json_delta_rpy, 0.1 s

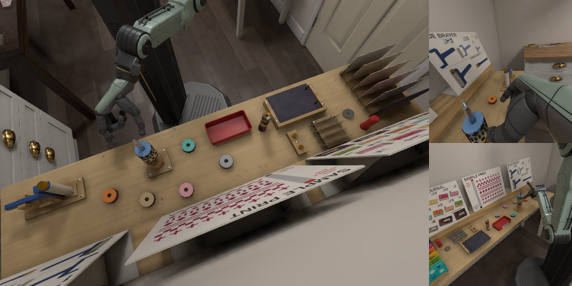R 23 -471 161, 36 -57 -74, -84 -54 0, 44, tips 20 13 149, 19 99 150, 8 52 89, -13 48 79. Base. Camera 359 -653 740, -12 34 -93, 97 22 -4

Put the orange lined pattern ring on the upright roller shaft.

{"arm": {"position": {"x": -12.1, "y": -14.2, "z": -9.6}, "rotation": {"roll": -0.5, "pitch": -0.4, "yaw": -1.5}}}
